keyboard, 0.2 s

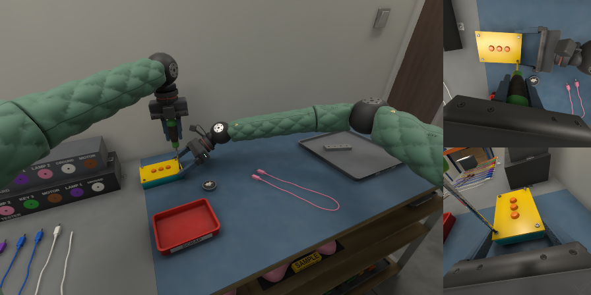R -184 454 644, -81 47 -35, -39 1 92, 100. L -169 305 601, 0 100 0, 98 0 21, 29. Base. Camera 487, -2 51 86, 100 4 0

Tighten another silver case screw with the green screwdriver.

R> x12 L> a1 e12 x19
